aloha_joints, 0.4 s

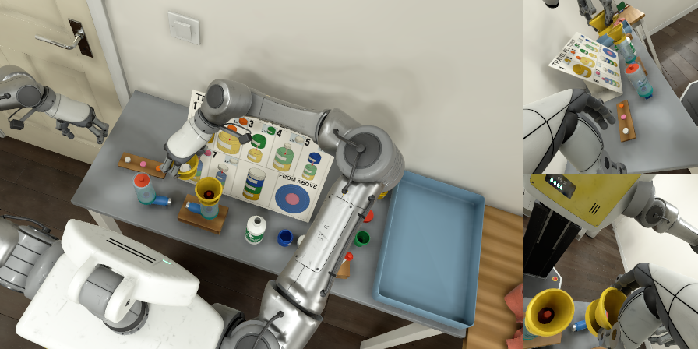R joints 112 37 -106 98 -21 54 75, 434 95 1101, 7 15 -99, -87 50 1, 39, tips 14 24 133, 26 80 135, 7 79 135, -11 46 60. L joints 11 106 -20 125 127 -45 -49, 446 410 997, 0 0 -100, -38 92 0, 62, tips 12 -11 134, 26 -89 135, 7 -90 135, -11 -43 71. Torso joints 730. Camera -1 -180 2070, 45 8 -89, 36 -93 9
[0.200, 1.852, -0.350, 2.186, 2.211, -0.793, -0.863, 0.60, 0.012, -0.011, 0.134, 0.026, -0.089, 0.135, 0.007, -0.090, 0.135, -0.011, -0.043, 0.071, 1.959, 0.645, -1.847, 1.719, -0.362, 0.950, 1.309, 0.38, 0.014, 0.024, 0.133, 0.026, 0.080, 0.135, 0.007, 0.079, 0.135, -0.011, 0.046, 0.060, 0.730]

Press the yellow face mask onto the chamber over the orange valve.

[0.200, 1.852, -0.350, 2.188, 2.211, -0.791, -0.860, 0.60, 0.012, -0.012, 0.134, 0.026, -0.089, 0.135, 0.007, -0.089, 0.135, -0.011, -0.043, 0.071, 1.930, 0.423, -1.839, 1.603, -0.331, 0.853, 1.337, 0.23, 0.015, 0.054, 0.125, 0.024, 0.063, 0.131, 0.007, 0.061, 0.128, -0.011, 0.045, 0.061, 0.730]
